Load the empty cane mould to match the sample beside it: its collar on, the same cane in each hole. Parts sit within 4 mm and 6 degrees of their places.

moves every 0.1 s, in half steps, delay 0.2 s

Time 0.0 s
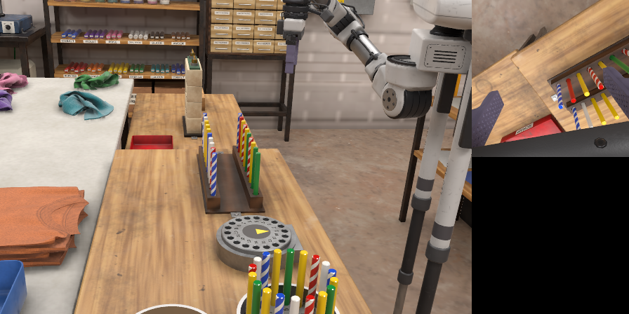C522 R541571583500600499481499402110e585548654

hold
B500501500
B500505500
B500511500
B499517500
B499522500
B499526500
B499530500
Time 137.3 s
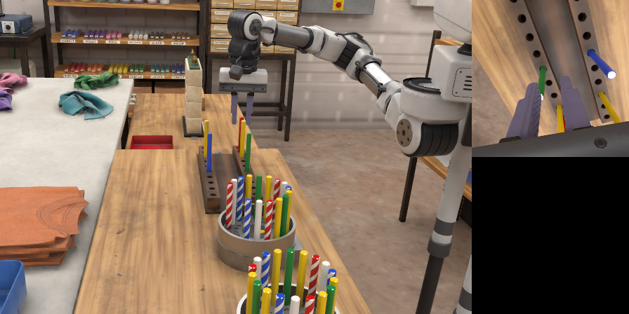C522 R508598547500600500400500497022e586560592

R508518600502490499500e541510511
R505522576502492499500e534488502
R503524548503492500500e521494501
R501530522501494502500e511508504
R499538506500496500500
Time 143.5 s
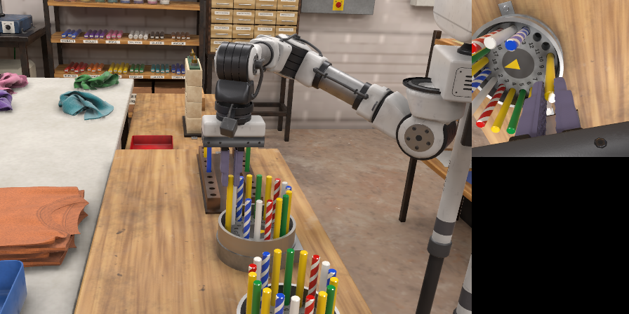C522 R503607466499600500401499486010e534558551

R500516500
hold
hold
R500500500500500500512
hold
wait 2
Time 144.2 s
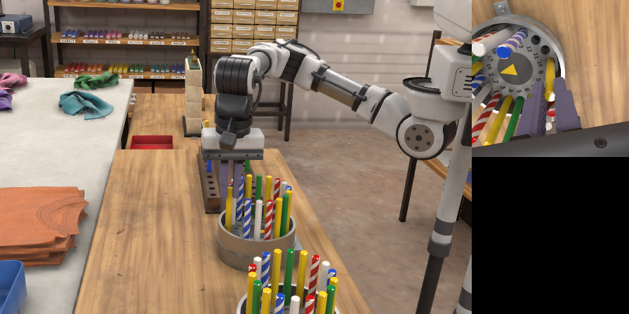C522 R503611466500600500401500487010e533560551

hold
hold
R500496500
R500480500
R501462502
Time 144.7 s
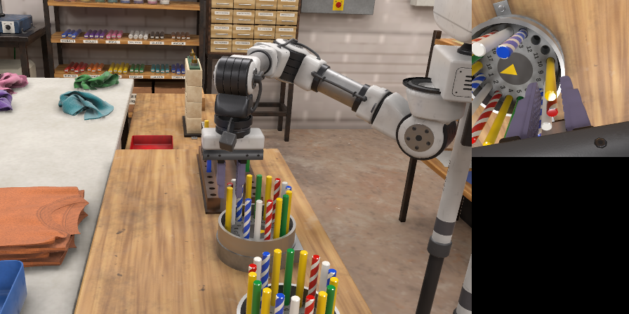C522 R503610466500600500401500487022e533560551

R503456510500496500500
R504458525502494499500
R507464555500492500500
R511468584500490500500
R514476605500488500500
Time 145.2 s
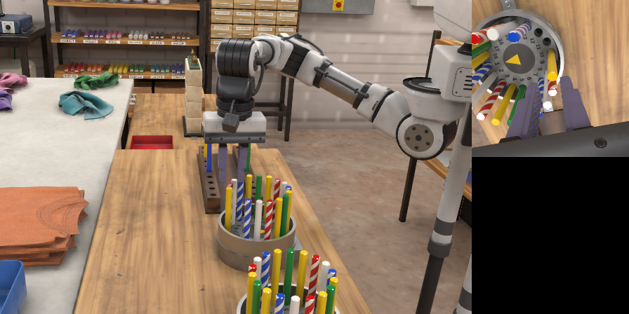C522 R504600472500600500402500483022e537556555

R515484612502488499500
R516488614500488497500
R516488614500490497500e577504572
R516490614502490499500e587490565
R514492615502488499500e585498559
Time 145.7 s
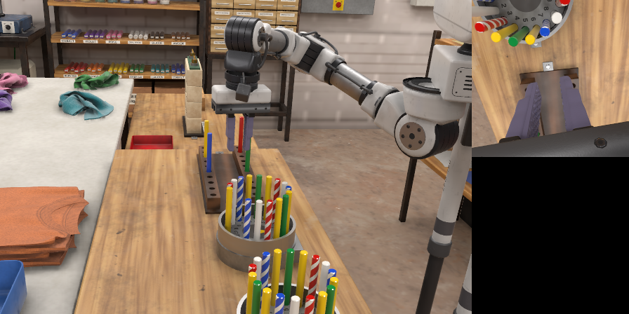C522 R508595501500600499404500472022e554559576

R514496615502488499500e589492551
R514502615500490500500e589498545
R516508614500490500500e584512542
R515514609502488499500e581502531
R512524596502488499500e568506524
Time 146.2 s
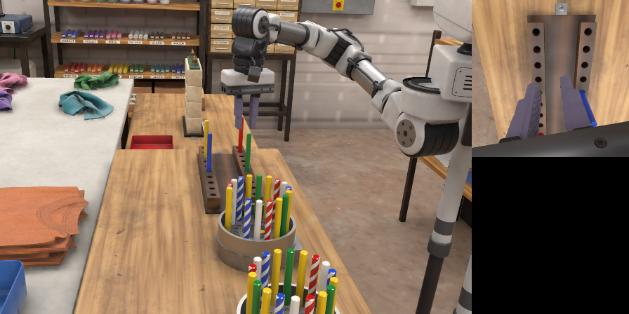C522 R511595529500600500407499464022e578559589

R510534576502488499500e549522521
R505550544500490500500
R502558519500494500500
R499554506
R500542500
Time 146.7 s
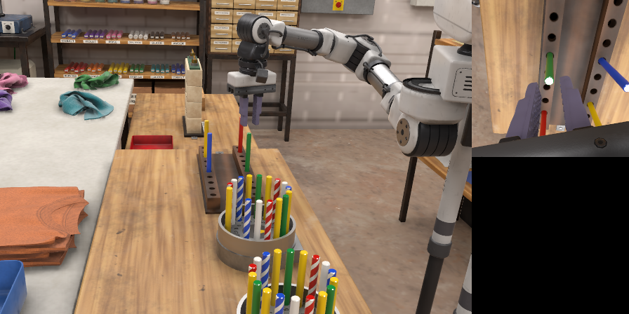C522 R513604548500600500411500454022e589565595

R500524500
hold
R500500500500498500500
hold
hold
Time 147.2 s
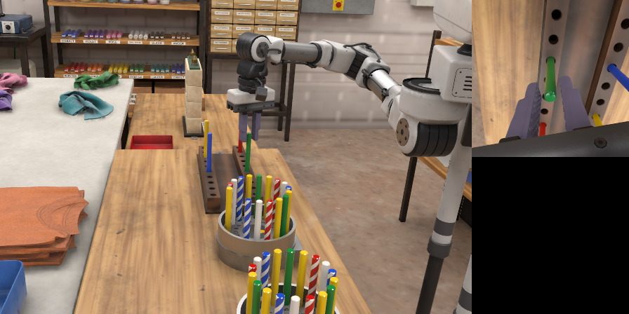C522 R513611549500600500411500454022e590568595

R500500500500500500478
hold
hold
hold
R500496500
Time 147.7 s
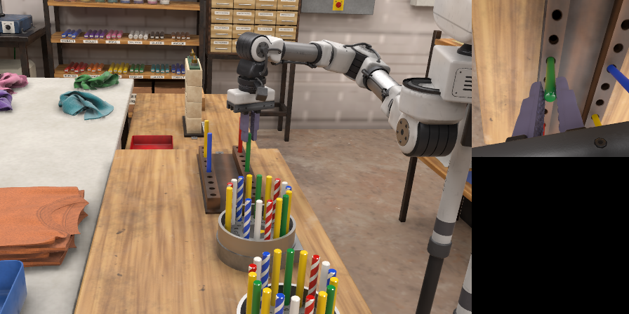C522 R513611549500600500412500453011e589568595

R500480500
R499460498
R499446496
R500440490
R497442467
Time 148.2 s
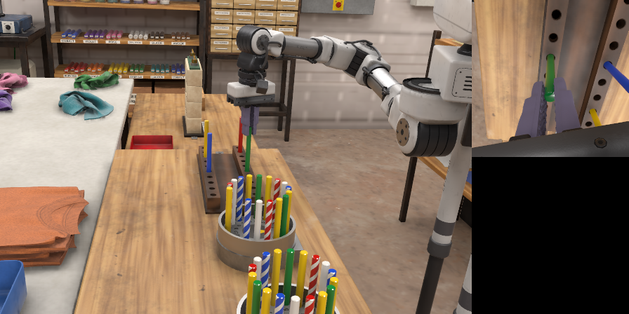C522 R513602548500600500412500453010e589564594

R492446440
R490452414
R489456400
R489456393
R488456391
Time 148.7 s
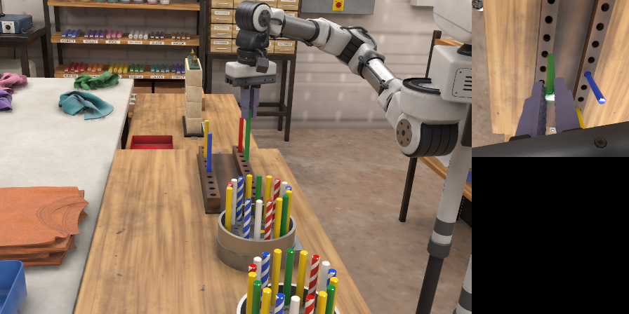C522 R512590531500600500412500453010e578554588

R488456391
R487456394
R487456394e430476438
R489458393e428482432
R489462393500500503500e427490427
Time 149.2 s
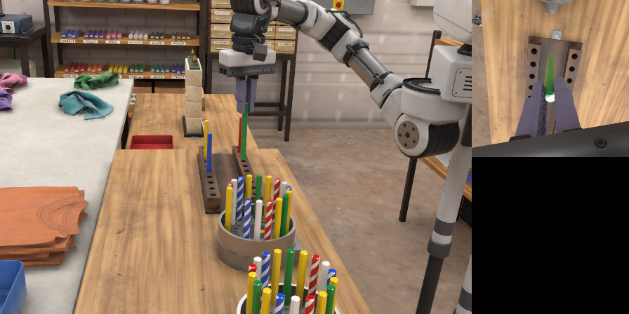C522 R509578502501600500412501453010e561543572

R487464394e428494422
R487470394
R489478396
R491488402e448502419
R492498416e450518430
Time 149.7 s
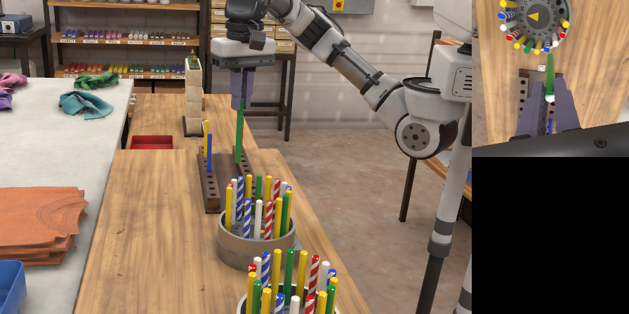C522 R506570474500600500412500453010e544539551

R492518446
R495534474
R498554491
R499570498
R498586501
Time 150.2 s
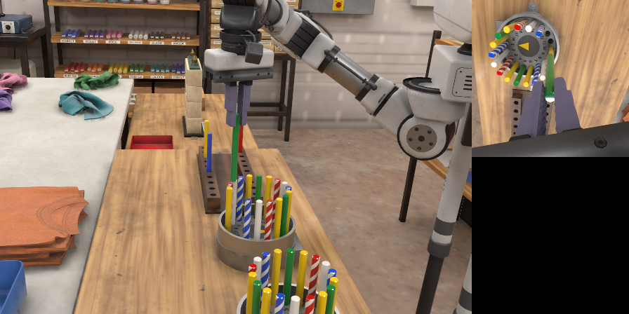C522 R504576461500600500412500453010e536544541

R500590503
R501582502
R500564500
R500534500
R500510500
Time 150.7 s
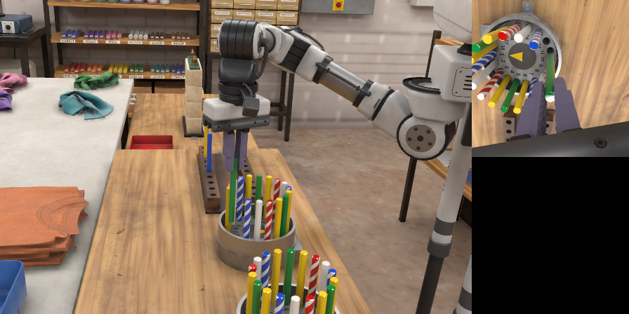C522 R504597461500600500412500453010e533553545

R500500500
hold
hold
R502504499
R503510498
R502520499
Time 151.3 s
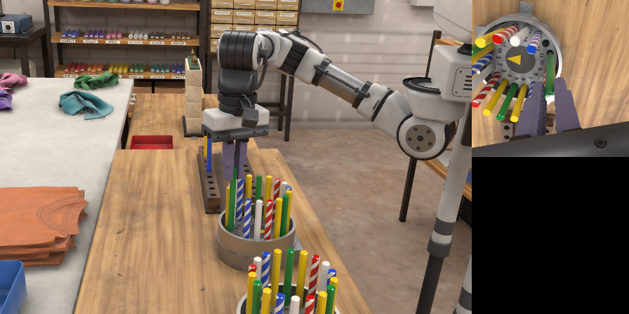C522 R505599461500600500412500453010e533554546

R500528500
R500536500
R500540500
R500536500
R501528502
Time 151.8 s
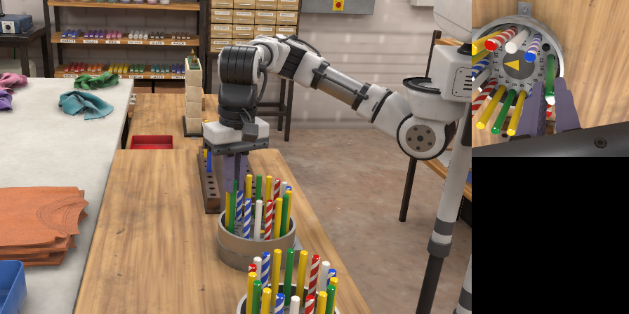C522 R505607461500600500412500453010e532558547

R500516500
hold
R500500500
hold
R500500500500500500512
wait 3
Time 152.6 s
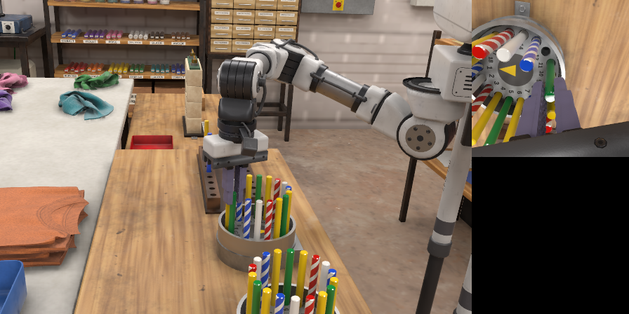C522 R505611461500600500412500453010e531560547

hold
hold
R500494500
R500472503
R499448506
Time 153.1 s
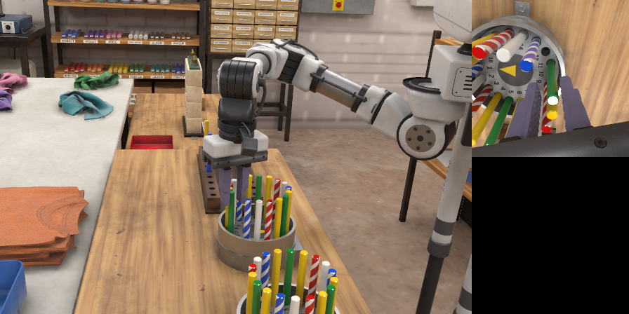C522 R505610461500600500412500453022e531559547

R497440522500498500500
R492446546500496500500
R486456578502494499500
R483466600502492499500
R482474609500490500500
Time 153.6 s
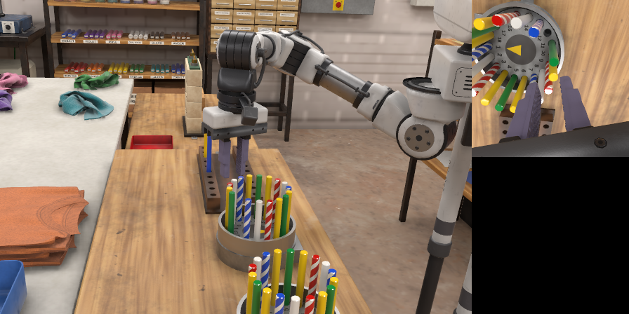C522 R503596473500600501413500450022e536555553

R482480612500490500500
R480484613502492499500
R480488613502492499500
R481492610500490500500e554500552
R481496610500490500500e559488545
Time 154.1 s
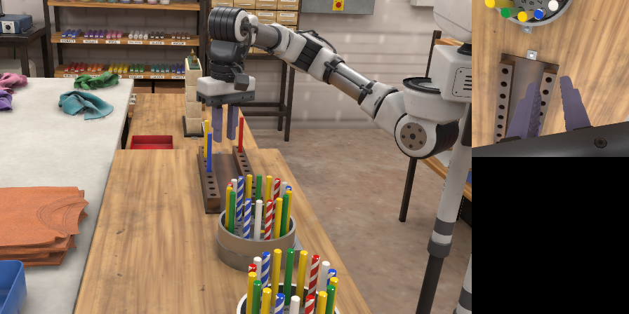C522 R498592500500600500417500444022e549558570

R482498612502492499500e553496540
R482500612502492499500e542512536
R481504610500490500500e544502532
R481506610500490500500e547490525
R482508612500492500500e540498523
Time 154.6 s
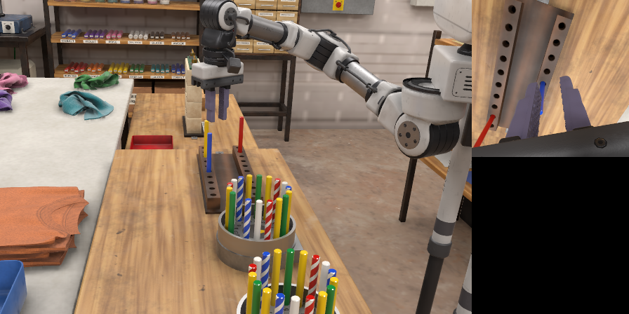C522 R492591530500600500423500437022e562558581

R480514613500492500500
R480520613502490499500
R482524609503490500500
R484532592501490502500e518504511
R487540572500492500500e518496507
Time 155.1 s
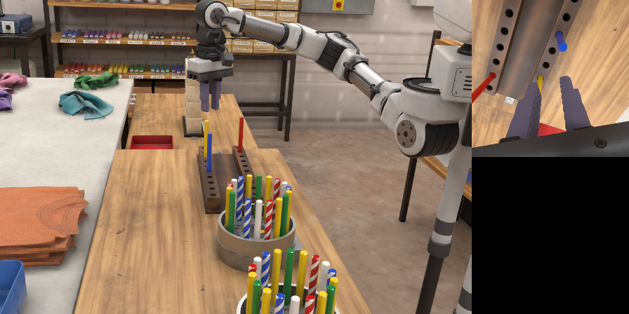C522 R487596560500600500428500430022e570561587

R492548546500494500500
R496556521501494502500
R498552504
R500540500
R500524500
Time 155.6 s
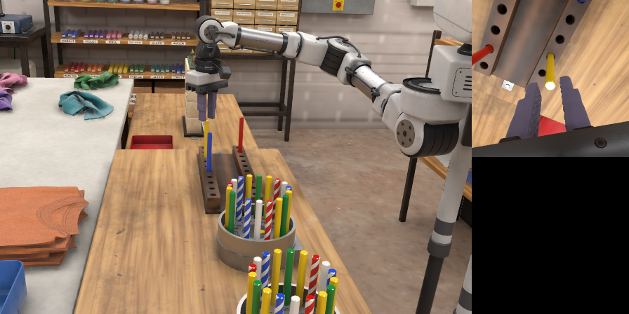C522 R485609571500600500433500426022e573565589

hold
hold
hold
R500500500500500500478
hold
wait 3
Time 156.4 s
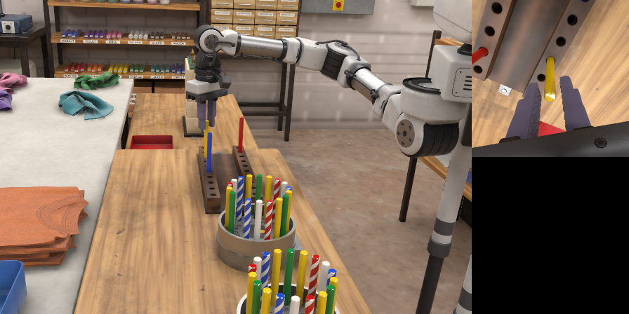C522 R485611571500600500433500426022e573566590

hold
R502482499
R500452497
R500420497
R501400494
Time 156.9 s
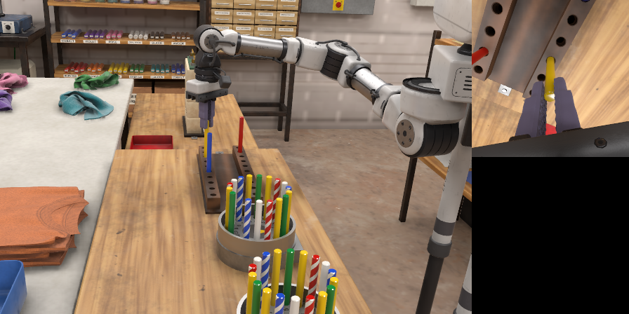C522 R485609571500600500433500426010e573564589

R503394480
R507396460
R513408438
R516428415
R519450400
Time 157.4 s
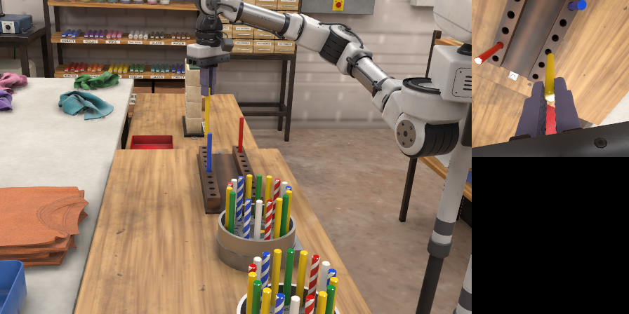C522 R486583565499600500433500426010e570551583

R522466393
R521472389
R519476390
R519478390e480470467
R521480389e479468463
